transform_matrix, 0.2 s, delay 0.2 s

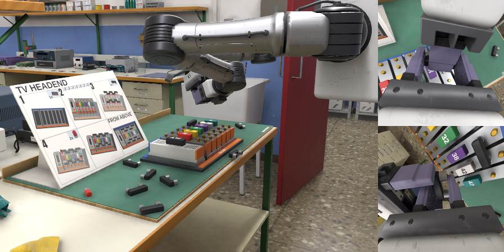R 491 -58 183, -44 25 -87, 75 -43 -50, 25. L 479 -51 189, 75 -43 -50, -49 -87 0, 55. Base. Camera -74 1098 417, 46 -85 -25, -88 -47 -1
right matrix: 0.493 0.753 -0.436 0.491 0.870 -0.427 0.247 -0.058 0.000 -0.501 -0.865 0.183; gripper: 0.025
left matrix: 0.434 -0.495 0.753 0.479 -0.247 -0.869 -0.429 -0.051 0.867 0.000 -0.499 0.189; gripper: 0.055
base: 0.000 0.000 0.000

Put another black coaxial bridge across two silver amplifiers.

right matrix: 0.493 0.753 -0.436 0.491 0.870 -0.427 0.246 -0.058 -0.001 -0.501 -0.865 0.183; gripper: 0.039
left matrix: 0.434 -0.493 0.754 0.480 -0.246 -0.870 -0.427 -0.051 0.866 -0.001 -0.499 0.190; gripper: 0.044
